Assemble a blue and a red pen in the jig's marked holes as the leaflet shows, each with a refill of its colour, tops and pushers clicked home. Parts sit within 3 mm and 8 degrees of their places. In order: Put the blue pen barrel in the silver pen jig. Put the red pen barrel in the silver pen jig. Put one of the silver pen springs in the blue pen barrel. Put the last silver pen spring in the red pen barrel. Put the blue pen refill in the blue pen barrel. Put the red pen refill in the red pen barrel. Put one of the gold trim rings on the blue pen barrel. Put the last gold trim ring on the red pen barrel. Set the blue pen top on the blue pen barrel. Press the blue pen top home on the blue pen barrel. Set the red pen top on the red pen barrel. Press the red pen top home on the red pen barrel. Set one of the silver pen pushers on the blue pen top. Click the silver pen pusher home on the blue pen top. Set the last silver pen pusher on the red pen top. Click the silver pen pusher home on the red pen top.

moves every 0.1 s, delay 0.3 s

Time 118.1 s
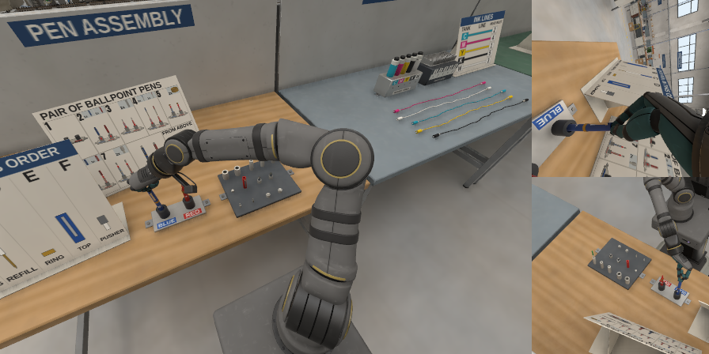C548 R423617345471587541410491457000t512536604i514545606m505537558e531563315

R501493501m500500501
Rt501504499m500500502
hold
hold
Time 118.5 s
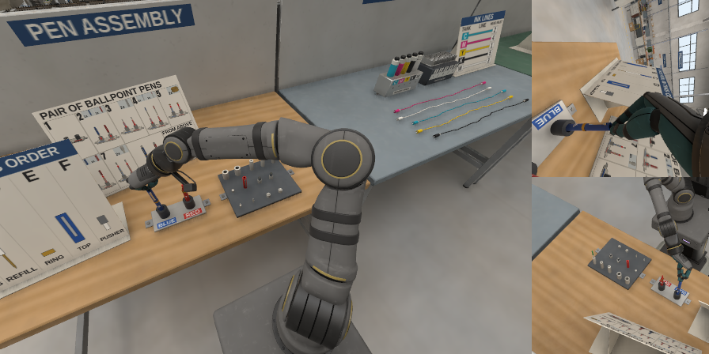C548 R423615345472587541410491457000t512536605i514545606m505537558e532562315

Rm500500501
hold
R500500500
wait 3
Rt501503499i501496499
hold
hold
Rm500500501
Ri500497499
hold
hold
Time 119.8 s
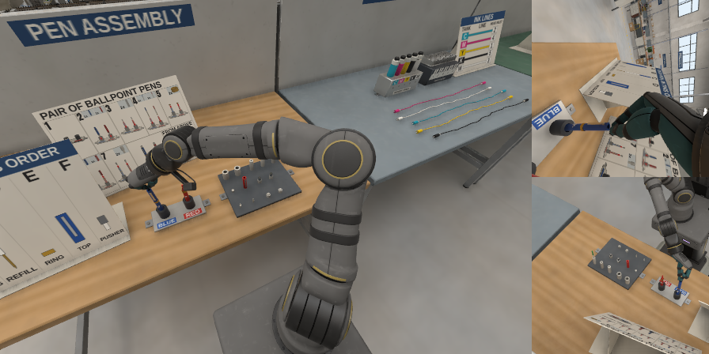C548 R423615345472587541410491457000t512534605i514543606m505537561e532562314

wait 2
Rt500503498
Ri501498499
Rt500504498
Rt501506498i501497499m500500499
Rt500504499i500499500
Ri500501500
Rt500505498i500499499
R502498501t501505498
R506495503t501500499i500503500
R514492507t501491500i499513502m500500502
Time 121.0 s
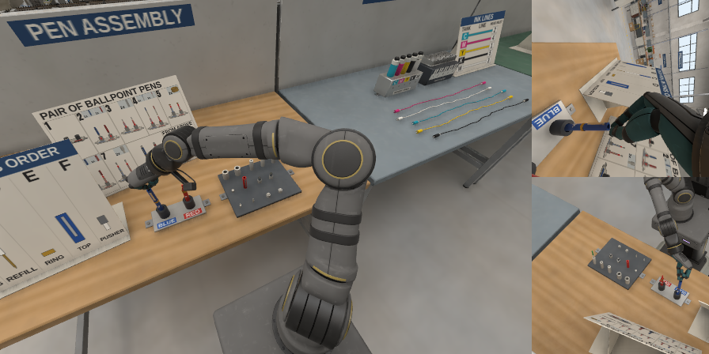C548 R423615345472587541410491457000t512534605i515543605m505537560e532562314

R528495514t500486500i498520502
R542500520i498516500m500500502
R553508526499500500500t500492500
R559513529t500497500
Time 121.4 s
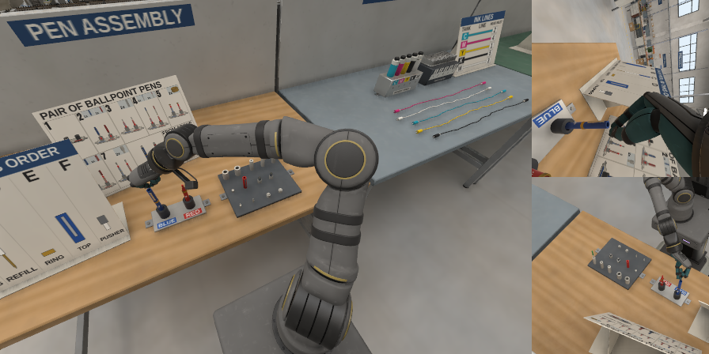C548 R426614346472587541410491457000t513530604i514546606m505537561e535563314

R561517530i500502499
R561520529499500500500
R560522528t500501500
R560524529499500500500
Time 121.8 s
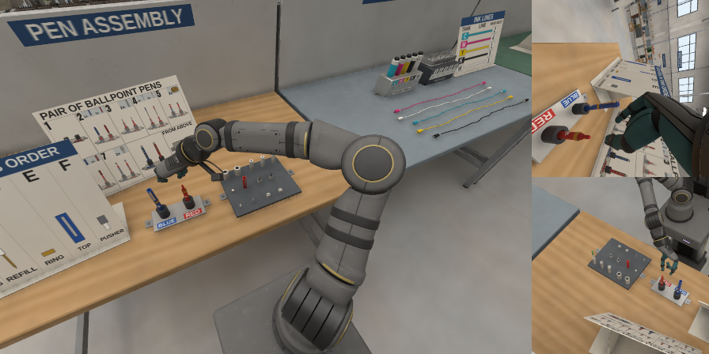C548 R440616353472587540410491457015t512520604i513558606m505537562e546567315

R560525529
R558526528498500500500
R554526526
R546525522
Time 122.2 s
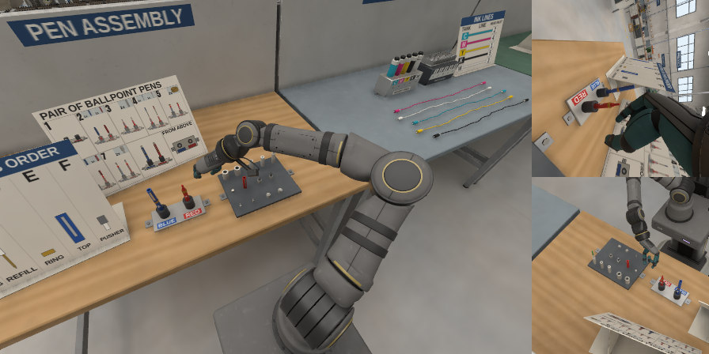C548 R460623362471587540410490457015t512520604i513559606m505537562e560576313

R533522516
R520520510500500499500
R510520505
R504520502
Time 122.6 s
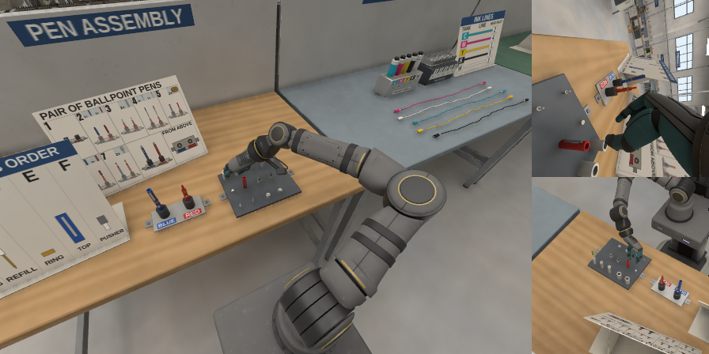C548 R480632372471588538410489457015t512520604i513559606m505537562e571587311

R501515501
hold
hold
hold
